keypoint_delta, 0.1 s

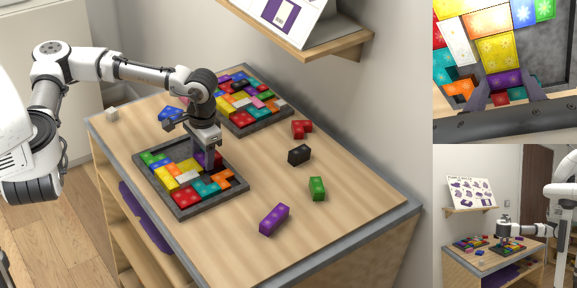R -34 905 991, 0 100 0, -54 0 84, 54. Base. Camera 953, 0 65 76, 100 0 0

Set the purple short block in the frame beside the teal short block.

R500504500494499509506499491 B500500500
